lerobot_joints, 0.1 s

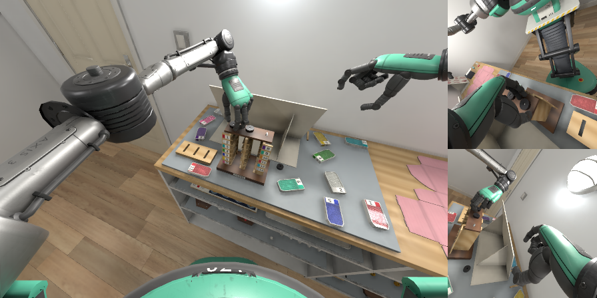R joints 96 93 -80 109 121 -50 -31, 469 -339 340, 28 22 -94, 72 60 35, 41, tips 15 9 117, 15 86 118, 6 44 75, -10 40 66, -22 39 59. L joints 94 -4 -87 29 122 -106 -108, 506 -31 229, 0 1 -100, 84 54 1, 34, tips 16 -23 124, 23 -72 126, 6 -72 125, -10 -41 60, -22 -40 55. Torso joints 333. Base. Head 0 45. Camera 101 0 539, 67 0 -74, 0 -100 0
{"right_j1.pos": 96.3, "right_j2.pos": 93.4, "right_j3.pos": -80.5, "right_j4.pos": 108.6, "right_j5.pos": 120.5, "right_j6.pos": -50.3, "right_j7.pos": -31.3, "right_grip.pos": 43, "right_thumb_x.pos": 14.8, "right_thumb_y.pos": 8.6, "right_thumb_z.pos": 116.8, "right_index_x.pos": 15.0, "right_index_y.pos": 85.6, "right_index_z.pos": 118.2, "right_middle_x.pos": 6.2, "right_middle_y.pos": 44.0, "right_middle_z.pos": 74.5, "right_ring_x.pos": -9.6, "right_ring_y.pos": 39.9, "right_ring_z.pos": 65.9, "right_little_x.pos": -21.6, "right_little_y.pos": 39.3, "right_little_z.pos": 59.1, "left_j1.pos": 93.5, "left_j2.pos": -4.4, "left_j3.pos": -86.6, "left_j4.pos": 29.4, "left_j5.pos": 122.0, "left_j6.pos": -105.9, "left_j7.pos": -107.5, "left_grip.pos": 36, "left_thumb_x.pos": 16.2, "left_thumb_y.pos": -22.8, "left_thumb_z.pos": 124.5, "left_index_x.pos": 23.4, "left_index_y.pos": -71.8, "left_index_z.pos": 126.0, "left_middle_x.pos": 5.9, "left_middle_y.pos": -72.4, "left_middle_z.pos": 125.3, "left_ring_x.pos": -9.8, "left_ring_y.pos": -41.3, "left_ring_z.pos": 60.5, "left_little_x.pos": -21.9, "left_little_y.pos": -39.5, "left_little_z.pos": 54.7, "t1.pos": 333.3, "forward.pos": 0.0, "left.pos": 0.0, "turn_left.pos": 0.0, "pan.pos": 0.0, "tilt.pos": 45.0}

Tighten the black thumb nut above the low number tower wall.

{"right_j1.pos": 96.3, "right_j2.pos": 93.4, "right_j3.pos": -80.4, "right_j4.pos": 108.7, "right_j5.pos": 120.4, "right_j6.pos": -50.3, "right_j7.pos": -31.1, "right_grip.pos": 43, "right_thumb_x.pos": 14.7, "right_thumb_y.pos": 8.1, "right_thumb_z.pos": 116.5, "right_index_x.pos": 15.0, "right_index_y.pos": 85.8, "right_index_z.pos": 118.1, "right_middle_x.pos": 6.2, "right_middle_y.pos": 44.1, "right_middle_z.pos": 74.6, "right_ring_x.pos": -9.7, "right_ring_y.pos": 39.8, "right_ring_z.pos": 65.9, "right_little_x.pos": -21.2, "right_little_y.pos": 39.5, "right_little_z.pos": 58.3, "left_j1.pos": 93.1, "left_j2.pos": -1.6, "left_j3.pos": -86.0, "left_j4.pos": 33.9, "left_j5.pos": 122.3, "left_j6.pos": -103.2, "left_j7.pos": -103.0, "left_grip.pos": 35, "left_thumb_x.pos": 16.0, "left_thumb_y.pos": -22.3, "left_thumb_z.pos": 124.5, "left_index_x.pos": 23.5, "left_index_y.pos": -71.2, "left_index_z.pos": 125.0, "left_middle_x.pos": 6.8, "left_middle_y.pos": -71.9, "left_middle_z.pos": 125.2, "left_ring_x.pos": -9.8, "left_ring_y.pos": -39.3, "left_ring_z.pos": 64.5, "left_little_x.pos": -20.9, "left_little_y.pos": -38.5, "left_little_z.pos": 57.7, "t1.pos": 333.3, "forward.pos": 0.0, "left.pos": 0.0, "turn_left.pos": 0.0, "pan.pos": 0.0, "tilt.pos": 45.0}
